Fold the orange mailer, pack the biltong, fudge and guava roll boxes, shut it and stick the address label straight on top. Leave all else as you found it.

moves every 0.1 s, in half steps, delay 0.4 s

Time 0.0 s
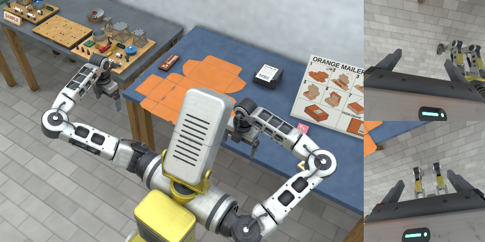C549 R550769452500600500579500438110e602724403 L421766511500600500579500438110e392722446

hold
R500496500 L500496500
R500484500e500484500 L500484500e500484500
R500468500e500466500 L500468500e500466500
R500456500e500456500 L500456500e500456500
R500448500e498454500 L500448500e502456500
R500452500e498458500 L500452500e502460500
R500460500e500462500 L500460500e500462500
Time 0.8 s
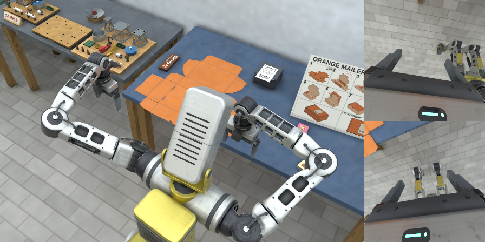C549 R550766452500600500579500438110e602723403 L421764511500600500579500438110e392721446

R500464500e502462500 L500464500e500462500
R500462500e500460500 L500462500e500460500
R500462500e500462500 L500462500e500462500
R500462500e500462500 L500462500e500462500
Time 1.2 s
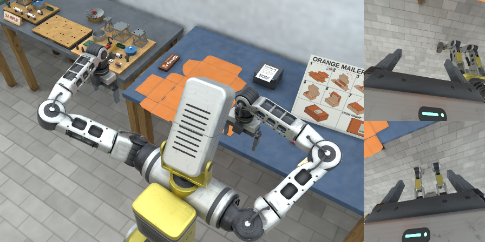C549 R550756452500600500579500438110e602713403 L421753511500600500579500438110e392711446

R500466500e502464500 L500466500e498462500
R500476500e502468500 L500476500e498464500
R500490500
hold
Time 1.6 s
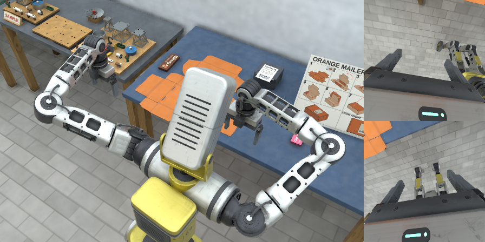C549 R550748452500600500579500438110e602705403 L421745511500600500579500438110e392703446

hold
hold
hold
hold
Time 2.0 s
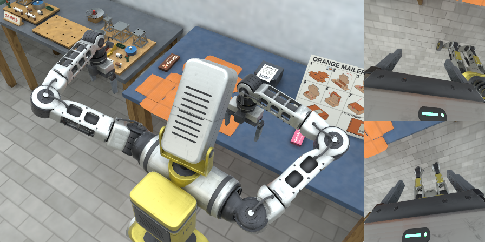C549 R550744452500600500579500438110e602698403 L421741511500600500579500438110e392696446

B500500504
B500500511
B500500519
B500500527
B500500534
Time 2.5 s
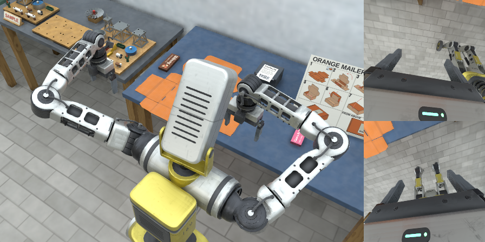C549 R550743452500600500579500438110e602699403 L421741511500600500579500438110e392696446

L498500500 B500500540
B500500547
R498500500 B500500553
B500500559
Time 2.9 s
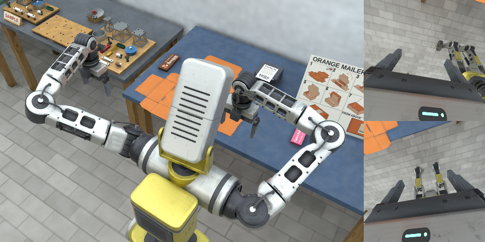C549 R546743456500600500583500444110e601699409 L413741506500600500583500444110e389696440

L500500498 B500500564
B500500568
L498498498 B500500572
B500500576
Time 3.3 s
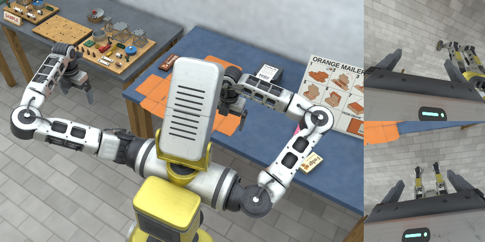C549 R535743463500600500590500457110e597699424 L396741492500600500590500457110e383696425

B500500579
B500500580
B500500582
B500500583
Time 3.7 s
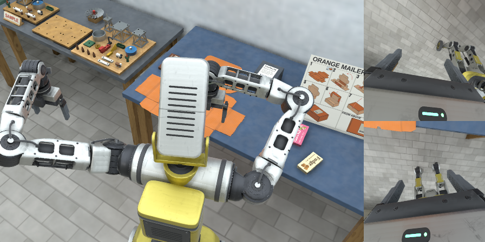C549 R518743470500600500597500477110e587699444 L376741468500600500597500477110e377696401

R498500500 B500500583
B500500582
B500500581
B500500579
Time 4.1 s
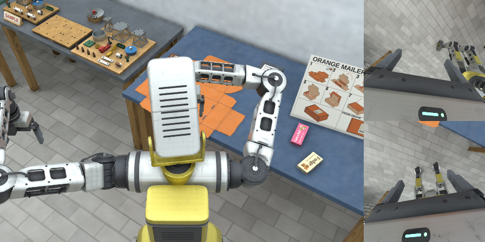C549 R497743473500600500600500502110e571699465 L360741437500600500600500502110e378696372

B500500576
B500500573
B500500569
B500500565
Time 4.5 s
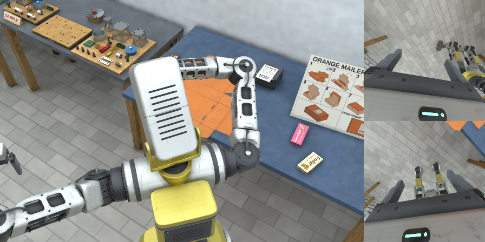C549 R476743471500600500596500526110e549699482 L352741402500600500596500526110e386696343

B500500560
R502500502 L500500502 B500500554
B500500548
B500500541
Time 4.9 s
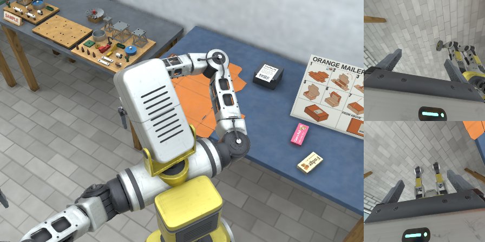C549 R458743465500600500588500547110e527699491 L352741370500600500588500547110e398696320

B500500535
B500500528
L500500502 B500500520
B500500512
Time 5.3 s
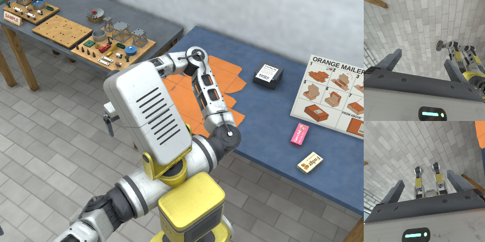C549 R446743458500600500580500560110e509699496 L357741348500600500580500560110e411696305

R502500500 L500500502
L500500502 B504500497
B512500487
R497500504 B521500476
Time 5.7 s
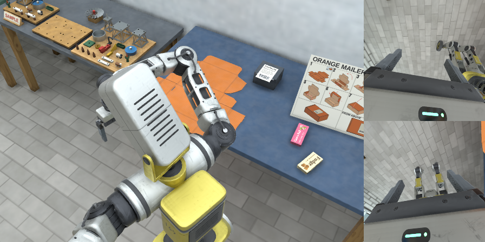C549 R441743454500600500575500566110e499699496 L360741338500600500575500566110e419696298

B530499466
L499500504 B539498457
R502500502 L499500504 B546498448
B553497441
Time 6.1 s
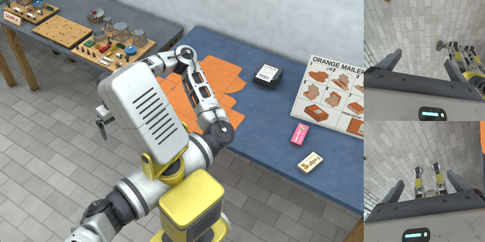C549 R441743458500600500576500565110e499699498 L357740343500600500576500565110e416696300

B558497434
B562496429
B565495426
L502498502 B568495423
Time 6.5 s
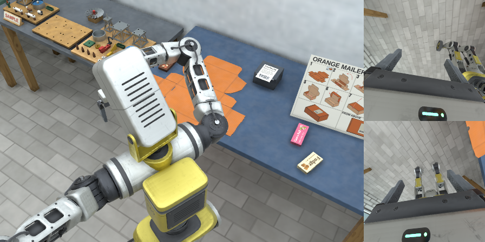C549 R440743479500600500585500553110e503699509 L341741377500600500585500553110e396696323

B569495422
L500500502 B568495422
B566495424
R502500498 B564496427
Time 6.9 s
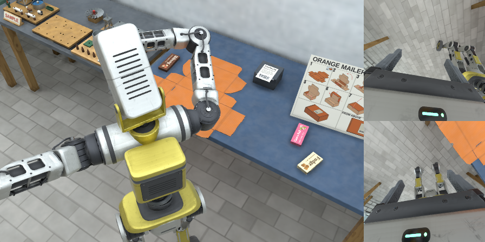C549 R445743511500600500594500533110e513699527 L326741434500600500594500534110e368696368

B560496432
B555497438
B548497445
L501498496 B541498453
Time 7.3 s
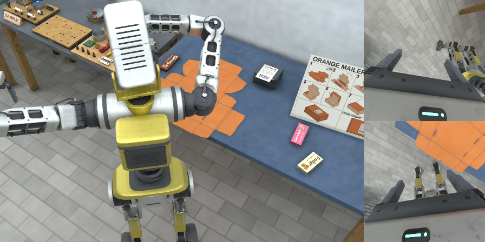C549 R458743544500600500599500510110e528699543 L325741497500600500599500510110e350696423

B534499462
L499500496 B526500471
R498500500 B516500481
B507500491
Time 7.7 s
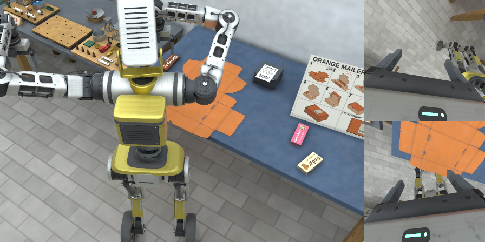C549 R474743567500600500600500492110e543699553 L334741545500600500600500492110e345696470

L499498494 B497500491
R498498498 B487500480
L500500498 B478501464
L502500500 B470502449
